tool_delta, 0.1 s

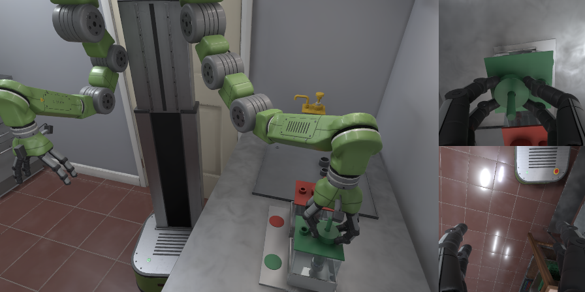R -530 482 627, 0 100 0, 100 0 -5, 126, tips 18 -74 147, 18 74 147, -18 74 147, -18 -74 147. L 247 488 420, 0 100 1, -91 0 40, 31, tips 19 23 146, 18 -25 146, -18 -24 146, -18 23 146. Base. Camera 1454, -1 52 86, 100 1 0

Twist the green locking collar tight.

R500500500500500500500 L500500501500500512485t499473488i500538481m500539480r500462480 B500500500
